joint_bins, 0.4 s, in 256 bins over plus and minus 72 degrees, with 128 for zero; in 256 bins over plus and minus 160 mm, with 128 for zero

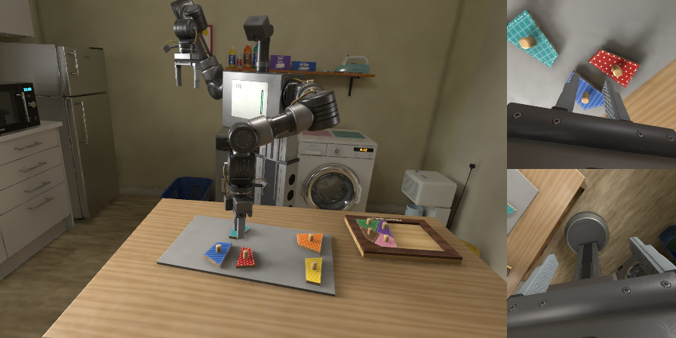R joints 161 19 -121 121 -50 55 -166, 360 -140 473, 0 0 -100, 0 -100 0, 110. L joints 91 41 -110 83 -71 3 99, 563 370 83, 0 -1 -100, 55 84 -1, 36. Torso joints 763. Base. Camera 1127 900 543, -72 -62 -32, -66 75 5

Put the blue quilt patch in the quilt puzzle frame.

128 128 128 128 128 128 128 255 124 113 128 104 130 133 123 84 128 128 128 128
